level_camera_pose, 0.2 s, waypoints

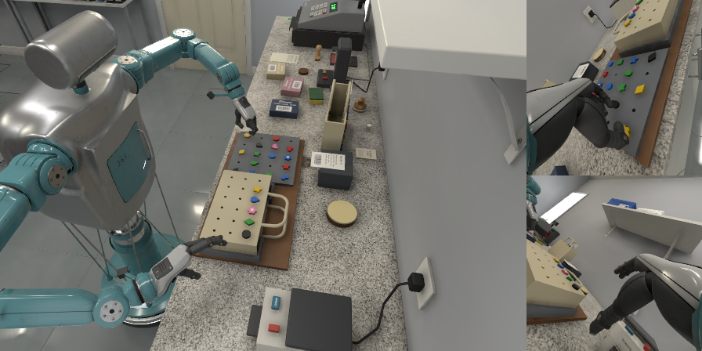R -132 705 408, 65 63 41, 52 -77 37, 96, tips 15 -12 123, 21 106 124, 4 106 125. L -64 793 1002, 0 100 0, -71 0 70, 20, tips 16 -22 106, 17 -71 108, 6 -44 74. Base. Camera 859, 0 72 70, 100 0 0
R467676352565563541552423537096t500500500i500500500m500500500 L484698500500600500429500570020t500500500i500500500m500500500 B500500500

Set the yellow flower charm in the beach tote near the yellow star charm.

L484701506500600500428500570020
